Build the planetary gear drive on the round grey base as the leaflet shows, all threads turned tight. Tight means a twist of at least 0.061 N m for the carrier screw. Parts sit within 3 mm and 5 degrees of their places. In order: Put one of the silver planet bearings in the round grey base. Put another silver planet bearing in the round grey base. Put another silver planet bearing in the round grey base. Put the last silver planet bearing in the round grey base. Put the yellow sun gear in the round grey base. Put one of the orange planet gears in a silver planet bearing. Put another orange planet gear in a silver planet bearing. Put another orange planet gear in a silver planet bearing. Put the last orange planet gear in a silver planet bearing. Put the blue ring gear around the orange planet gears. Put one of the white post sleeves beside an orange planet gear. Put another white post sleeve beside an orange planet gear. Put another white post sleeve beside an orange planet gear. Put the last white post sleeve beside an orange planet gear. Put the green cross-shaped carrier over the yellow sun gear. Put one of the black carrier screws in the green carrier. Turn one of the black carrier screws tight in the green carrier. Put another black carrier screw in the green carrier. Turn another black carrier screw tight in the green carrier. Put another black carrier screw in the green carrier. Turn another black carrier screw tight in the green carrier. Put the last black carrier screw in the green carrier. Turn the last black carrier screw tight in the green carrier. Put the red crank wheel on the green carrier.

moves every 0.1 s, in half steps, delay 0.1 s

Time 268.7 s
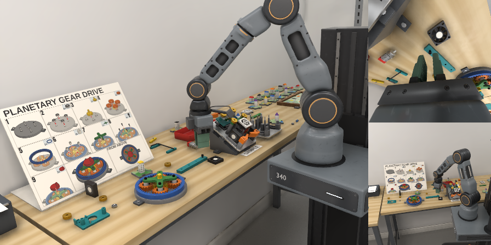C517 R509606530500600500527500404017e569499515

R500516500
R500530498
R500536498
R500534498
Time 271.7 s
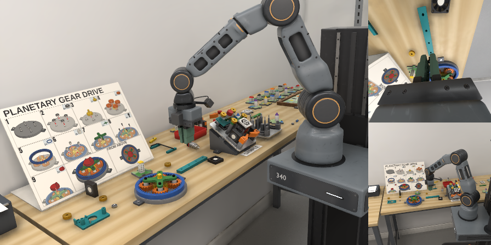C517 R496596514501600501578500437006e566500511

R464502456498464500500
R464502456500464500500
R464500454500464502500
R464500454500464502500
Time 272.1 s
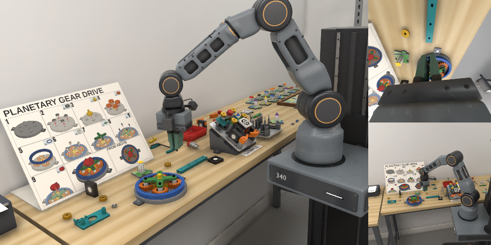C517 R488596504501600500592500461006e560503508

R464500456500466500500
R464502456498466500500
R466506458498464500500
R472520464500464500500
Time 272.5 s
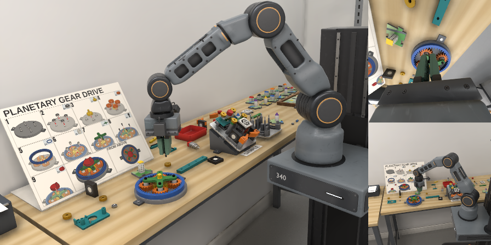C517 R480597494500600500599500487006e554507504

R478532472500468500500
R486532484500478500500
R494526494500488502500
hold
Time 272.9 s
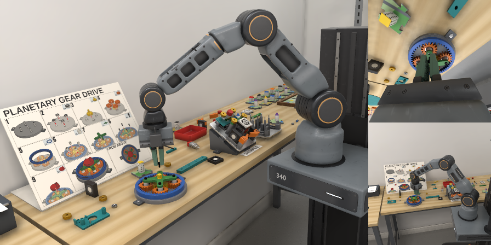C517 R475603489501600500600499507006e548512501

R500504500
R500500500
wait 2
R500504500
R500508500
R500510500
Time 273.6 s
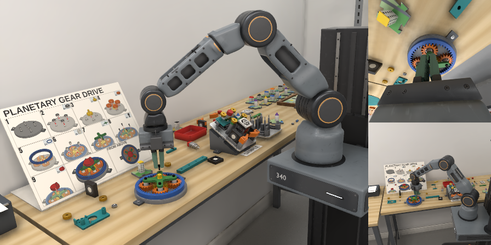C517 R475604489500600500600500508006e547512501

R500510500
R500510500
R500510500
R500510500
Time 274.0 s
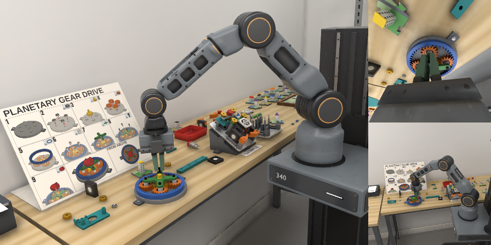C517 R475606489500600500600500508006e546513501

R500510500
hold
hold
R500506500500544498500
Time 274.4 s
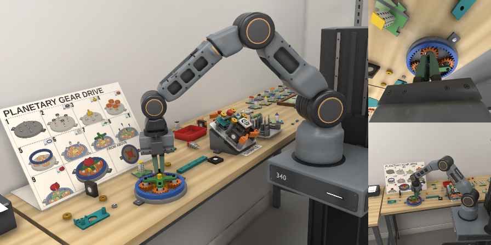C517 R475607489500600500600500508006e546513501

R500506500500588500500
R500506500500604500500
R500506500500606500500
R500506500500608500500
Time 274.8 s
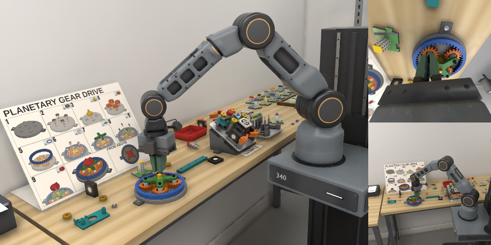C517 R475607489500600500586500449006e546514501

R500506500500608500500
R500506500500608500500
R500506500500608500500
R500506500500608500500
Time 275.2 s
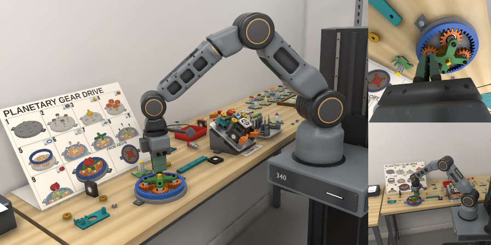C517 R475607489500600500523500403006e546514501

R500506500500608500500
R500506500500606500500
R500506500500606500500
R500506500502608500500
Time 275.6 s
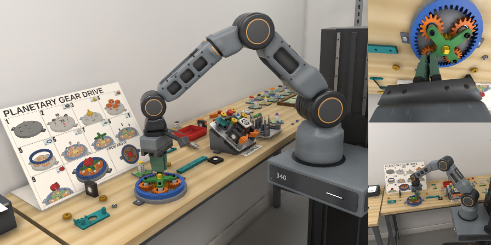C517 R475607489500600500447500415006e546514501

R500506500502608500510
R500506500500608500507
R500506500500592500500
R500506500500518500500
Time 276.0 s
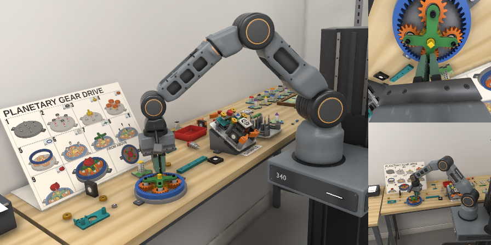C517 R475607489500600500402500478007e546514501

R498506500500438500500
R500500500500400500500
R500498500500394500500
R500498500500394500500
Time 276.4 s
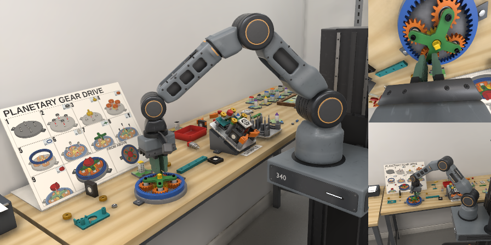C517 R475608489500600500421500439013e546514501

R500500500500392500500
R500500500500392500500
R500500500500400498500
R500500500500438498500
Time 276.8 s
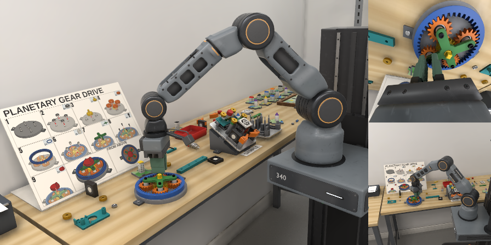C517 R475608489500600500489500401013e546514501

R500500500500478500500
hold
hold
R500500508
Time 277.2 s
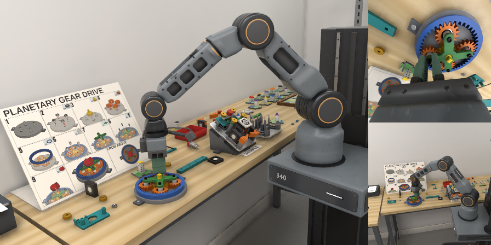C517 R475608489500600500508500400013e546514501

R496502514
R484502512
R472502504500500500500
R478500490
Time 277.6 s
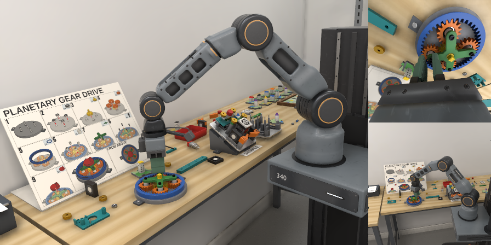C517 R474608490501600500508500400015e545515501

R494500480
R514500482
R528500492
R538500494
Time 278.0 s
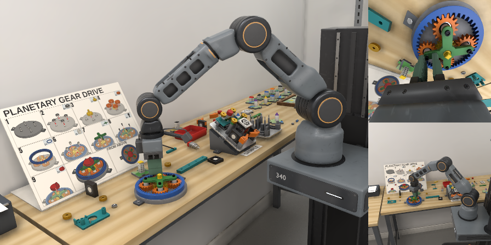C517 R473608488500600500507500400014e544516500

R538500496
R524498508
R506498520
R486500520
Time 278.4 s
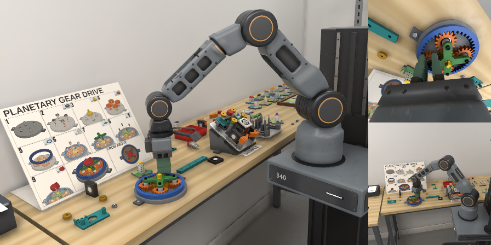C517 R479608489500600500507500400013e548512501

R470502508
R462502504
R464500504
R478500492
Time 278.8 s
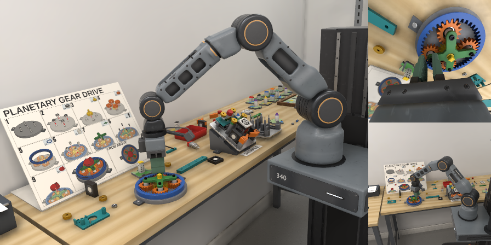C517 R474608490501600500508500400014e545515501

R494500480
R514500482
R528500490
R536500494
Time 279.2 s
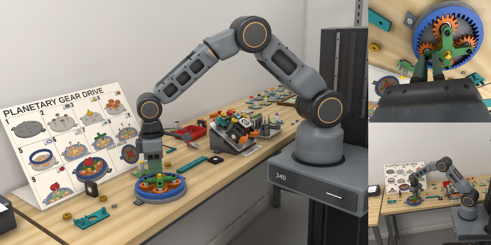C517 R473608488500600500507500400014e544516500

R536500496
R524500508
R506498520
R486500518
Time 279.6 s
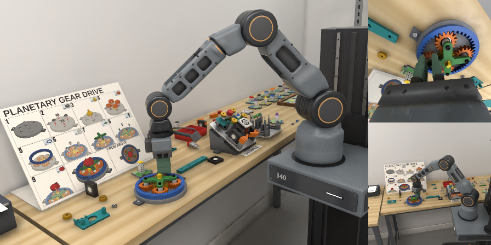C517 R479608490500600500507500400013e548512501

R472500508
R462500506
R464502504
R478502492
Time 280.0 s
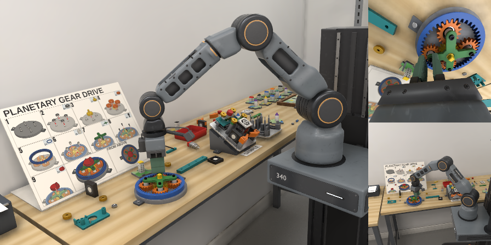C517 R474608490501600500508500400015e545514501

R494500480
R514500480
R530500490
R538498494
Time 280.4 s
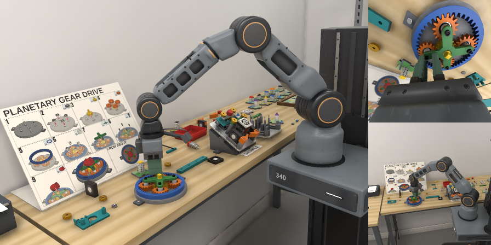C517 R473609488500600500507500400015e544516500

R536498496
R522500508
R506500520
R486500518
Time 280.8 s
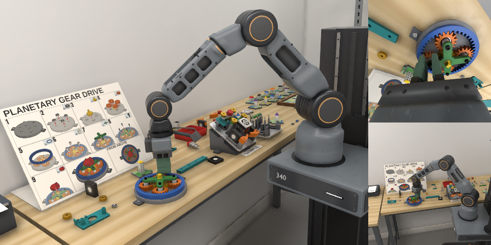C517 R479608489500600500507500400013e548512500

R472500508
R462500506
R462500504
R476500492
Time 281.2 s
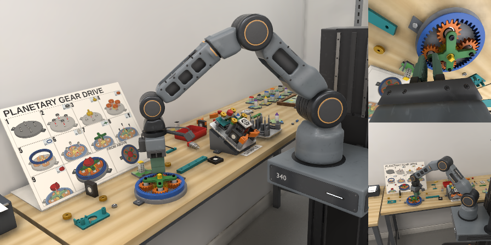C517 R474608490501600500508499400015e545514501

R494502480
R516500480
R530500490
R536500494
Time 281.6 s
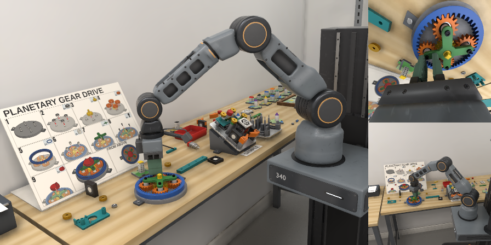C517 R473608488500600500507500400015e544516500

R534498496
R522500508
R506500520
R488500520
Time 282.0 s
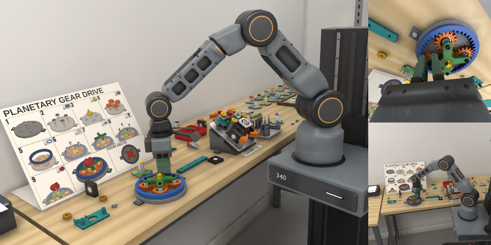C517 R479608489500600500507500400013e548512500

R472500508
R464500506
R464500504
R474500490
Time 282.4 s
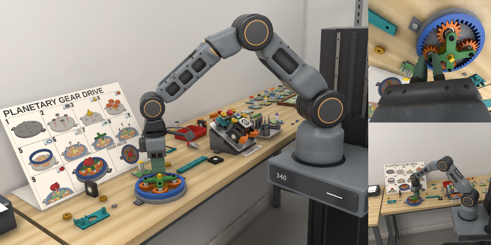C517 R474608490501600500508500400015e545514501

R490500480
R514500482
R530498492
R538500494
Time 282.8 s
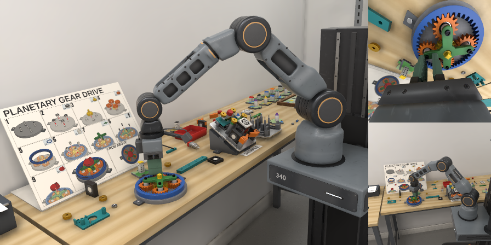C517 R473608488500600500507500400014e544516500

R536500496
R524500508
R508500520
R488500520
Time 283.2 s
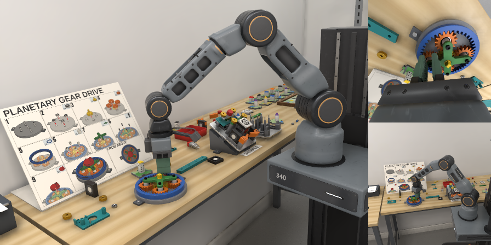C517 R479608490500600500507500400013e548512501

R474500508500500500487
R476500498500500500500
R488500492
hold
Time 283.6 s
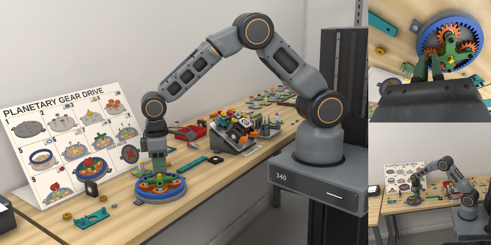C517 R476608490501600499508499400008e546514501

R498500500
hold
R498500500
hold
R498500500
R498500500500508500500
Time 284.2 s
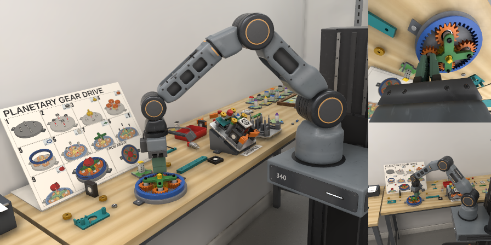C517 R476608489501600500508500400006e546514501

R498500500500546502500
R498500500502586502500
R498500500502604500500
R498500500500604500500
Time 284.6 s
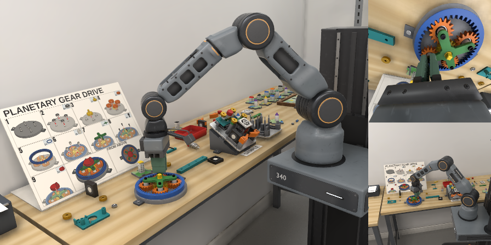C517 R476608489500600500475500403006e546514501

R500500500500458500500
hold
R502500500500452500500
hold
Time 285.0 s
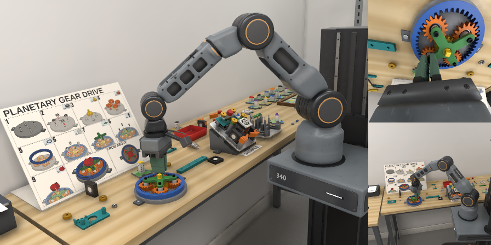C517 R475608489500600500471500404006e546514501

hold
R500500500500546500500
R500500500500586500500
R500500500500564500500
